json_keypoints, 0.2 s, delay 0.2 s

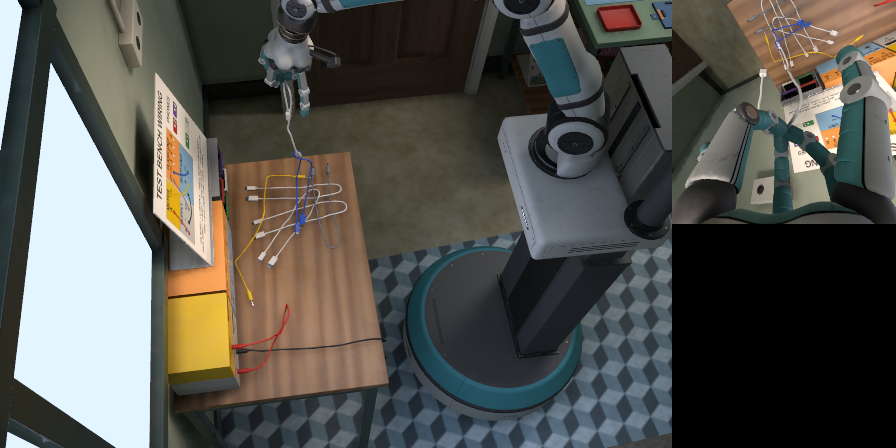R 647 -225 1258, 23 -8 -97, 96 21 21, 0, tips 0 -7 134, 89 -29 145, 5 4 134, -6 3 134, -100 -32 140. Base. Camera 628 781 2360, -5 -49 -87, -99 11 0
{"arm": {"points": [620.1, -216.0, 1374.7, 637.6, -227.5, 1256.1, 656.7, -223.3, 1260.2], "thumb": [0.0, -6.7, 133.5], "index": [89.5, -29.3, 145.1], "middle": [4.6, 4.0, 134.3], "ring": [-6.0, 2.5, 134.1], "little": [-99.6, -32.3, 140.2]}, "base": [0.0, 0.0, 0.000]}

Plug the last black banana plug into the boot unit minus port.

{"arm": {"points": [610.7, -207.5, 1408.5, 631.6, -220.1, 1290.5, 651.5, -215.6, 1295.4], "thumb": [0.0, 7.3, 120.6], "index": [89.4, -29.3, 145.1], "middle": [-4.7, -7.0, 122.5], "ring": [5.3, -7.9, 122.9], "little": [-100.1, -32.4, 140.1]}, "base": [0.2, 0.0, 0.000]}
